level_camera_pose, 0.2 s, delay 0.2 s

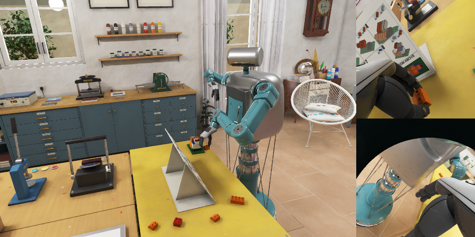R 294 465 1851, -1 100 0, 25 0 -97, 96, tips 15 -12 123, 21 106 124, 4 106 125. L 149 652 1303, 1 100 -1, 84 0 54, 27, tips 15 -25 124, 21 -66 126, 4 -68 125. Base. Camera 756, -2 33 95, 100 5 0
R574616713499600500525500403096t500500500i500500500m500500500 L537663576501600499584500554027t500500500i500500500m500500500 B500500500

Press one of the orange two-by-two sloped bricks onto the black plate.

L528658602500600500595500530012t502486497i499511497m500503499
